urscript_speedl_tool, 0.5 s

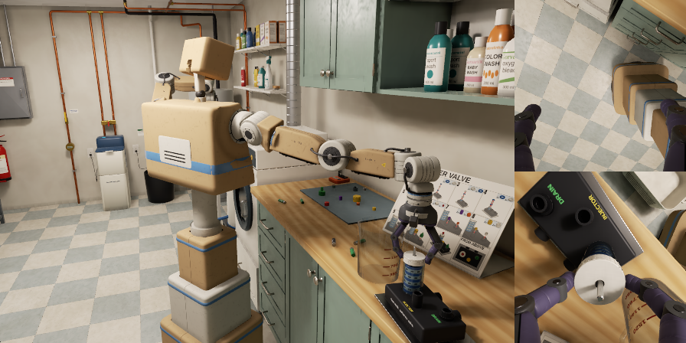R 402 487 923, 0 100 0, -85 0 53, 48, tips 0 -33 146, 0 32 146. L -248 366 1967, 0 100 0, 74 0 -68, 126, tips 0 75 146, 0 -74 147. Base. Camera 642, -1 26 97, 100 2 0

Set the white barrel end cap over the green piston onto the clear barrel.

speedl(in_tool([0.000, -0.002, 0.000, 0.00, 0.00, -1.13]), a=5) # right
rq_move(137) # right
set_thumb([0.000, -0.015, 0.001]) # right
set_index([0.000, 0.015, 0.001]) # right
speedl(in_tool([0.000, 0.000, 0.000, 0.00, 0.00, 0.00]), a=5) # left
rq_move(0) # left
set_thumb([0.000, 0.000, 0.000]) # left
set_index([0.000, 0.000, 0.000]) # left
set_base([0.000, 0.000, 0.000])
